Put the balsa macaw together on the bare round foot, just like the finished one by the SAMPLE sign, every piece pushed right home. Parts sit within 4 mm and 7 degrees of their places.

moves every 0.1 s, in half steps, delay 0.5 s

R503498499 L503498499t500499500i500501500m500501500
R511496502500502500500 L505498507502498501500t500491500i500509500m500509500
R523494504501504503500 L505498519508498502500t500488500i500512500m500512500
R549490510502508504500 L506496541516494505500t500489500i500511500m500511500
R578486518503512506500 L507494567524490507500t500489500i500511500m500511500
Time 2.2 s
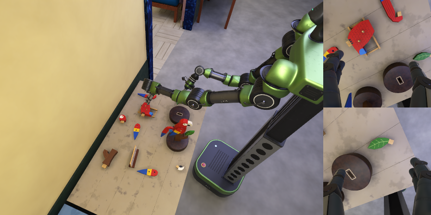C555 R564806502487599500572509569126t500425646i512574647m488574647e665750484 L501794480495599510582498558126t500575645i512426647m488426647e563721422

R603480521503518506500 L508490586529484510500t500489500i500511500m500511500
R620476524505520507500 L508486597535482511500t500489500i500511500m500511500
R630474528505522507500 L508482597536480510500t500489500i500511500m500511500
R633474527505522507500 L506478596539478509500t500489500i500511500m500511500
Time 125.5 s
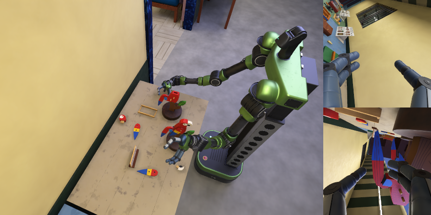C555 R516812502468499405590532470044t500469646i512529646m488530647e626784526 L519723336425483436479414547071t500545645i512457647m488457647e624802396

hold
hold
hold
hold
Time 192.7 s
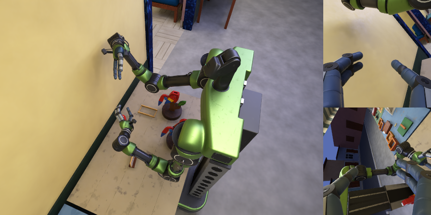C555 R456674424508537407466588532078t500452645i512547646m488547646e501734465 L452748420476477594561572533057t500538645i512463647m488463647e530781337

hold
hold
hold
hold
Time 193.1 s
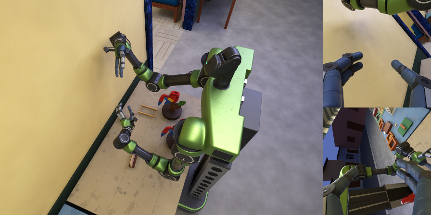C555 R459674431507535407465589531078t500452645i512547646m488547646e501734465 L454747425477478595561573532057t500538645i512463647m488463647e529781336

hold
hold
hold
R504502489503504502500
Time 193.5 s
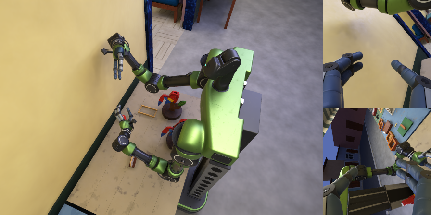C555 R457674426508536407466588531078t500452645i512547646m488547646e501734464 L452747421476478595561572532057t500538645i512463647m488463647e529781335

R507504483506508506500
R514508476510516511500
R518512469514522515500
R519514464517528519500
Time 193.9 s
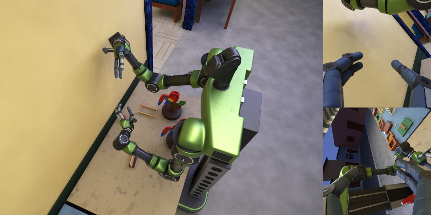C555 R458674428508536407465589531078t500452645i512547646m488547646e501734464 L453747423477478595561573532057t500538645i512463647m488463647e529781336

R515514462516532521500
R507518465515534518500
R497524470512536514500
R481538482509538505500
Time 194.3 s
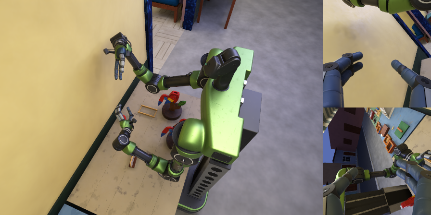C555 R458675425501540408464586537078t500452645i512547646m488547646e501735464 L453747423476478595561572532057t500538645i512463647m488463647e529781336

R466554491505540499500
R453570500503540490500
R447582508501540487500
R445590514500540484500
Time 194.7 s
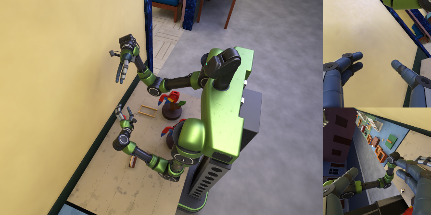C555 R459678419479547414463577552078t500452645i512547646m488547646e504740462 L453747423476478595561572532057t500538645i512463647m488463647e529781336

R448596518501540482500
R451600520504538481500
R455602525507538481500
R458606529507538481500
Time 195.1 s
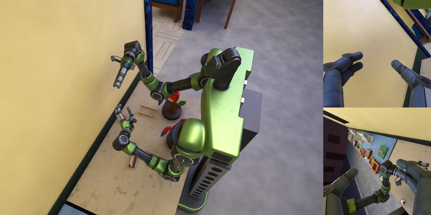C555 R452688418461551423478576561078t500452645i512547646m488547646e509748458 L453747423476478595561572532057t500538645i512463647m488463647e529781336

R463610532508538479500
R466614534509538480500
R472614537511538481500
R478616538512536479500
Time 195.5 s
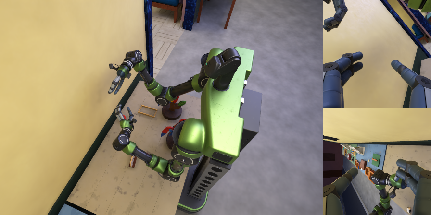C555 R443705421450556434501576564078t500452645i512547646m488547646e517757455 L453747423476478595561572532057t500538645i512463647m488463647e529781336

R483616541514534480500
R489618542515534479500
R493618544517532480500
R495616544515530479500
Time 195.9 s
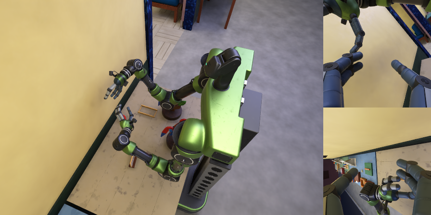C555 R435724427444565449525572565078t500452645i512547646m488547646e525764451 L453747423476478595561572532057t500538645i512463647m488463647e529781336

R495618544516526477500
R496618542512522475500
R496620539512518472500
R495620536510516471500
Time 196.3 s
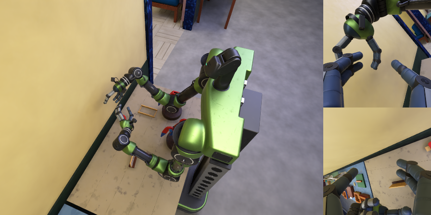C555 R432745434444576466546562563078t500452645i512547646m488547646e533770448 L453747423476478595561572532057t500538645i512463647m488463647e529781336

R495620536508514470500
R498620536508512470500
R500618535508512470500
R502612532510510471500
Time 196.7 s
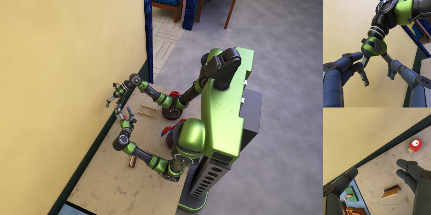C555 R431766442452585480563549560078t500452645i512547646m488547646e539773445 L453747423476478595561572532057t500538645i512463647m488463647e529781336

R503604530509510473500
R507594527508508475500
R508586526507506476500
R510576522508506479500
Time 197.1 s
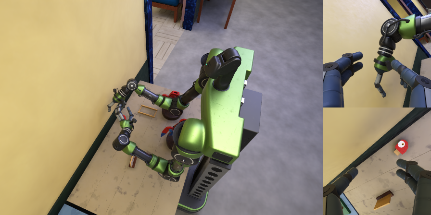C555 R430787449467594488576534556078t500452645i512547646m488547646e540773445 L453747423476478595561572532057t500538645i512463647m488463647e529781336

R508568521507504481500
R510560518507504481500
R510554515506502482500
R509542512505502487500
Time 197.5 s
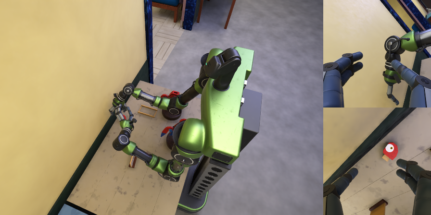C555 R431806454482598494583518553078t500452645i512547646m488547646e538772446 L453747423476478595561572532057t500538645i512463647m488463647e529781336

R507528509503502490500
R507514504
hold
R503500499
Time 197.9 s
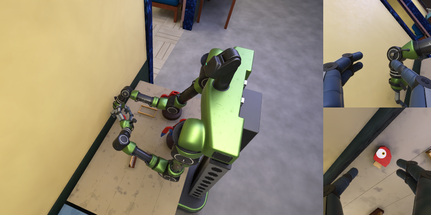C555 R432818458495600498586506551078t500452645i512547646m488547646e534771446 L453747423476478595561572532057t500538645i512463647m488463647e529781336

hold
hold
hold
hold
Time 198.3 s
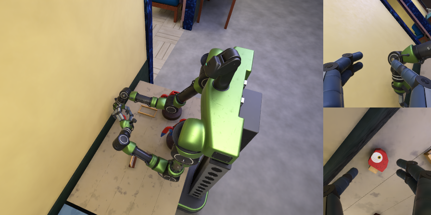C555 R433823460500600500586500550078t500452645i512547646m488547646e532769447 L453747423476478595561572532057t500538645i512463647m488463647e529781336

R502498501
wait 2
R502506501t500505500i500495500m500495500
R502518501
R501534503502500501500t500505500i500495500m500495500
R501546503t500503500
R501548503t500507500i500495500m500495500
R502544501t500503500i500498500m500498500
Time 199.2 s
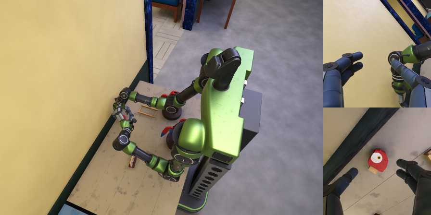C555 R433823460500600500586500550077t500452645i512547646m488547646e532769447 L453747423476478595561572532057t500538645i512463647m488463647e529781336

R502534501t500499500
R504528500i500501500m500501500
R503518499t500498500
R503512499
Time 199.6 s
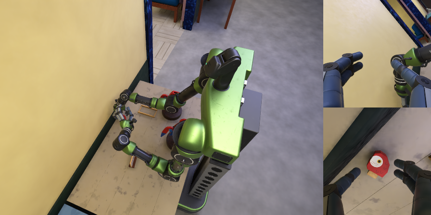C555 R433828460500600500586500550067t500457645i512542646m488542646e532769447 L453747423476478595561572532057t500538645i512463647m488463647e529781336

hold
hold
hold
Rt500504500i500496500m500496500
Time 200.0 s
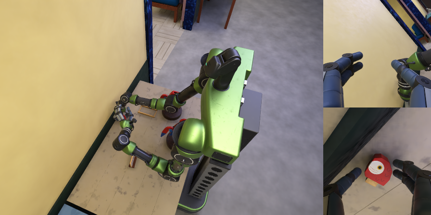C555 R433836460500600501586500550064t500459645i512540646m488540646e532769447 L453747423476478595561572532057t500538645i512463647m488463647e529781336

Rt500505500i500495500m500495500
Rt500505500i500495500m500495500
Rt500505500i500495500m500495500
Rt500505500i500495500m500495500
Rt500505500i500495500m500495500
Rt500501500i500495500m500499500
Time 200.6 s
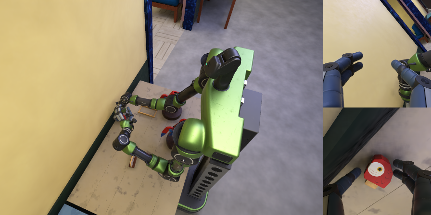C555 R433837460500600501586500550063t500459645i512539647m488540646e531769447 L453747423476478595561572532057t500538645i512463647m488463647e529781336

Rt500502500i500499500m500499500
Rt500506498i500496499m500496499
Rt500511498i500494499m500492499
Rt500512497i500492498m500491498
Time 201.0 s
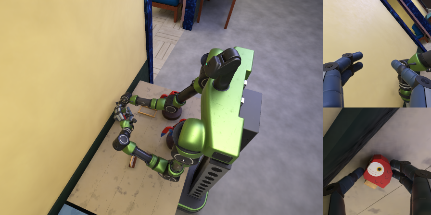C555 R433837460500600501586500550050t500466646i512533647m488533647e532769447 L453747423476478595561572532057t500538645i512463647m488463647e529781336

Rt500511498i500491498m500490498
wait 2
R502492501 L508488498501500503500
R502482501 L515474495503500506500
R502462501 L527450490505500515500
R503444499 L536430486508500521500
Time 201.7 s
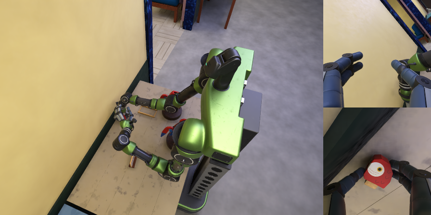C555 R433837460500600501586500550047t500468645i512531646m488532646e532769447 L453747423476478595561572532057t500538645i512463647m488463647e529781336

R505424496 L543412481510500527500
R508414491497502498500 L549402480512500528500
R515414483493504496500 L550402478512500528500
R522420474490506494500 L546410481511500525500
R531424463488508493500 L537430485508500521500
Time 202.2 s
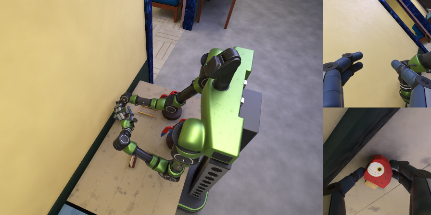C555 R433834461500600501586500550047t500468645i512531646m488532646e532769447 L455744422477476594558574533057t500538645i512463647m488463647e530781335

R536420454484512491500 L527450490505500515500
R543412446482514487500 L517472494
R546406441479516485500 L509486496502500504500
R549402436477516484500
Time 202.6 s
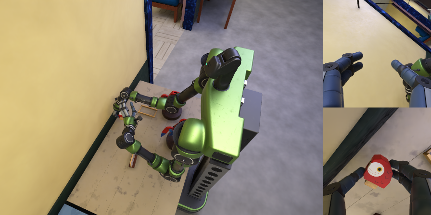C555 R434821459500600499587500550047t500468645i512531646m488532646e533770447 L462728419481467593546580538057t500538645i512463647m488463647e531781335

R548398433475516483500
R548398431474518485500
R546396430472520484500
R541400429472520481500
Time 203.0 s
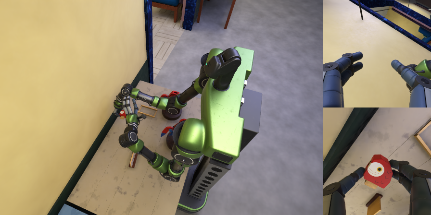C555 R440807452505599491590500544047t500468645i512531646m488532646e535771445 L467718417485462591538583541057t500538645i512463647m488463647e530781335

R535402428470520480500
R525410429468522479500
R515416430468522479500
R505428436467522478500
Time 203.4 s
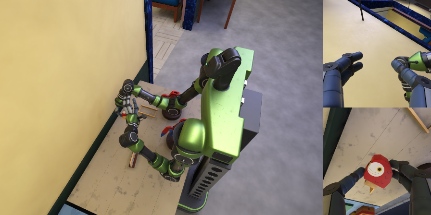C555 R448790441512596476594497535047t500468645i512531646m488532646e535771444 L467717417485462591538583541057t500538645i512463647m488463647e530781335

R494438439465522480500
R482452443465524480500
R471464446467524481500
R462476450467524481500
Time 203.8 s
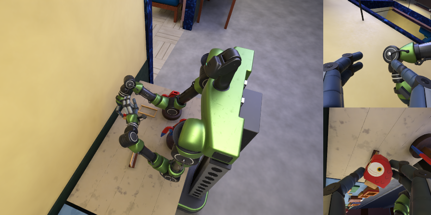C555 R454773428518589459597492524047t500468645i512531646m488532646e532770443 L467718417485462591538583541057t500538645i512463647m488463647e530781335

R453486454467524481500
R444496458467524481500
R435504460467524481500
R433512463467522481500
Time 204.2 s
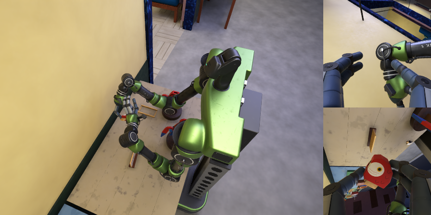C555 R454762417521577439598484513047t500468645i512531646m488532646e528767442 L467718416485462591538583541057t500538645i512463647m488463647e530781335

R433514468471522483500
R445512475478518487500
R462510482484514491500
R480504491491508495500
